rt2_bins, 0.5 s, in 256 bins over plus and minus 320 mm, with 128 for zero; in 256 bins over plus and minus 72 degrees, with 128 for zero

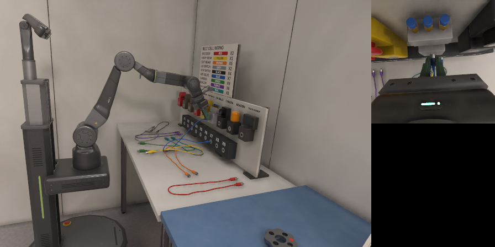R 715 -102 1029, 50 1 -86, 3 -100 0, 12. Base. Camera 106 -1295 1328, 36 90 -25, 93 -35 7

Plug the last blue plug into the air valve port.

0 128 128 128 128 128 128 185 128 128 128
